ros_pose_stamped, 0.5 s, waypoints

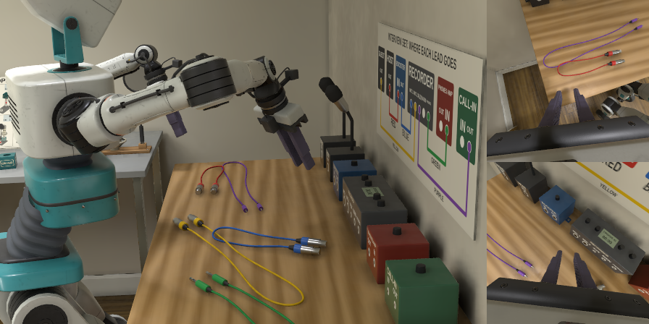R 551 -238 152, 47 8 -88, 18 -98 0, 30. L 450 353 123, 27 -27 -92, -57 -82 8, 30. Base. Camera -215 -1595 598, 39 88 -27, 91 -42 -4
right_pose: {position: {x: 0.5507, y: -0.2383, z: 0.1517}, orientation: {x: -0.966, y: -0.086, z: -0.242, w: 0.020}}
right_gripper: {position: 0.0300}
left_pose: {position: {x: 0.4495, y: 0.3534, z: 0.1234}, orientation: {x: 0.939, y: -0.284, z: 0.170, w: 0.095}}
left_gripper: {position: 0.0302}
base: {forward: 0.0000, left: 0.0000, turn_left: 0.000}

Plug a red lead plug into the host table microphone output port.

right_pose: {position: {x: 0.5508, y: -0.2383, z: 0.1521}, orientation: {x: -0.966, y: -0.086, z: -0.243, w: 0.021}}
left_pose: {position: {x: 0.4795, y: 0.2931, z: 0.1555}, orientation: {x: 0.932, y: -0.278, z: 0.223, w: 0.067}}
